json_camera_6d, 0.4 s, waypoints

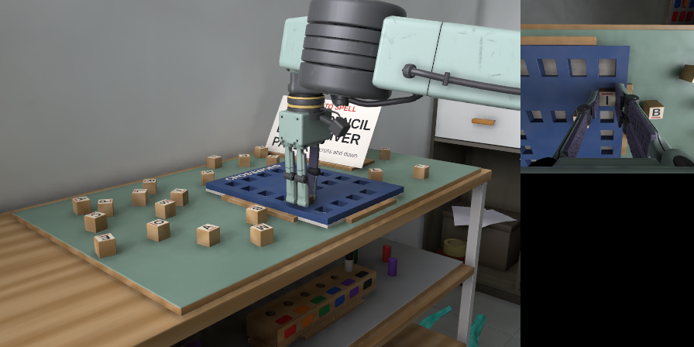R 79 33 939, 1 96 27, -69 20 -69, 25. Base. Camera 335, -1 -96 -27
{"arm": {"position": [0.079, 0.033, 0.939], "rotation": [0.720, 0.180, -0.671, -0.694, 0.197, -0.692], "gripper": 0.025}, "base": [0.000, 0.000, 0.000]}

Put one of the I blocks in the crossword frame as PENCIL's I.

{"arm": {"position": [0.079, 0.034, 0.939], "rotation": [0.723, 0.179, -0.667, -0.691, 0.198, -0.695], "gripper": 0.040}, "base": [0.000, 0.000, 0.000]}
